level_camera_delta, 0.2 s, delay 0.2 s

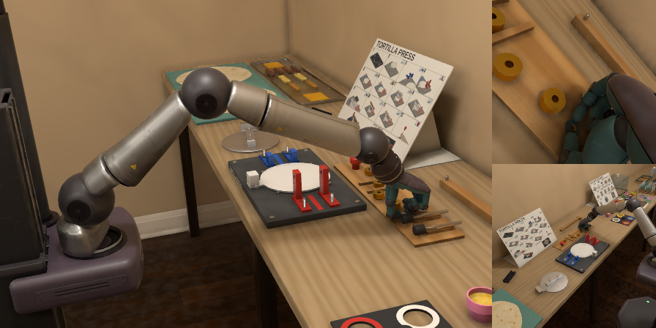R 312 677 1246, 0 100 0, 87 0 50, 7, tips 17 30 107, 18 61 109, 6 43 74, -10 40 66, -21 39 60. Base. Camera 682, -3 39 92, 100 7 0

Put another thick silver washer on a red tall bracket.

R500502499500500500493t501503497i501495497m500500497r500500497l501500497 B500500500
